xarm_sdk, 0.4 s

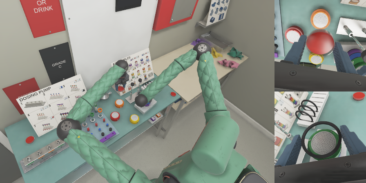R 650 -251 159, 36 -76 -54, -90 -43 0, 75. L 785 -79 214, 0 0 -100, -8 -100 0, 53. Base. Camera 130 460 1152, 44 -49 -75, -64 -76 12
right.set_servo_cartesian([650.0, -251.4, 159.5, -179.9, -57.5, -64.8])
right.set_gripper_position(580)
left.set_servo_cartesian([785.3, -78.5, 213.8, 180.0, 0.2, -4.9])
left.set_gripper_position(407)
base.move(0.0, 0.0, 0.0)

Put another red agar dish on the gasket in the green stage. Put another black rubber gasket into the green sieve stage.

right.set_servo_cartesian([650.3, -251.4, 136.3, -180.3, -59.3, -64.5])
right.set_gripper_position(555)
left.set_servo_cartesian([786.1, -77.8, 213.4, 179.9, 0.2, -4.8])
left.set_gripper_position(367)
base.move(0.0, -0.1, 0.0)
